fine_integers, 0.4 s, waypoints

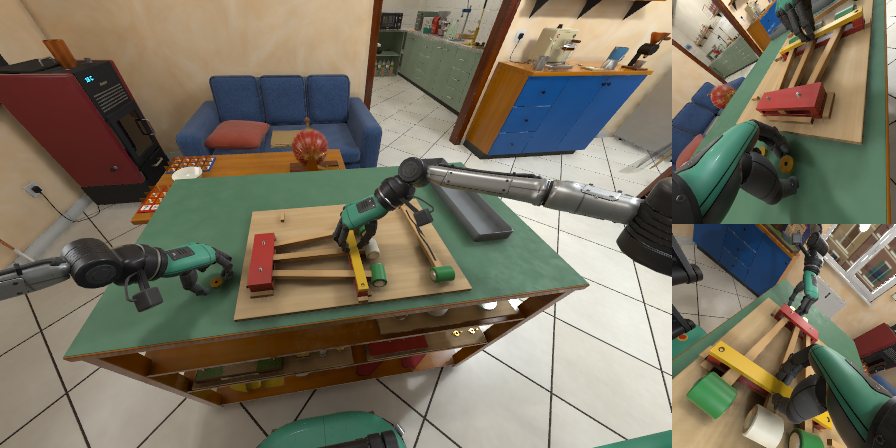R 491 -113 55, 0 6 -100, -1 100 6, 18, tips 15 31 124, 23 64 125, 7 64 125, -10 41 58, -21 40 53. L 455 217 16, 3 -3 -100, -71 70 -4, 36, tips 15 -21 124, 23 -72 125, 6 -72 125, -10 -40 66, -21 -39 60. Base. Head -8 37. Camera 146 -12 484, 70 -11 -71, -14 -99 2
49125,-11332,5521,-126,31401,879,1804,1498,3081,12352,2332,6382,12513,670,6387,12477,-955,4074,5774,-2134,4012,5276,45469,21725,1638,-12021,28890,-669,3644,1519,-2058,12411,2341,-7203,12495,591,-7202,12527,-995,-4038,6624,-2127,-3911,5950,0,0,0,-1418,6454

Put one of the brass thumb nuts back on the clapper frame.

49057,-11309,5486,-126,31394,889,325,1591,3908,12125,2332,5783,12417,648,5947,12337,-1020,4365,5561,-2139,4131,5147,45464,21712,1641,-12021,28891,-665,2465,1519,-2858,12411,2341,-6503,12495,591,-6402,12527,-999,-4042,6685,-2064,-3917,5957,-9,10,-2,-1427,6459
